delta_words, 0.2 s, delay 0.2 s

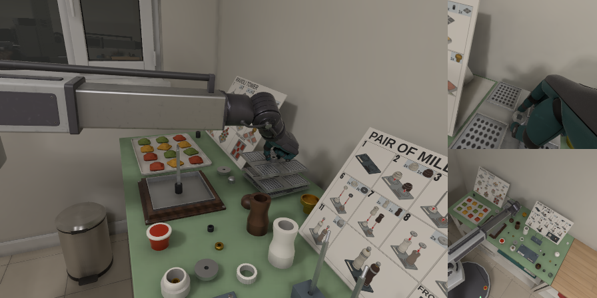R 168 343 751, -17 89 41, 95 3 32, 3, tips 15 30 122, 16 64 122, 7 33 70, -8 28 64, -17 31 56. Base. Camera 452, 2 40 92, 100 -4 0

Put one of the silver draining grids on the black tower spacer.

R left 36 up 42 near 38 ccw 1 close 3t502514496i501487497m500500500r500500499l500500500 B500500500
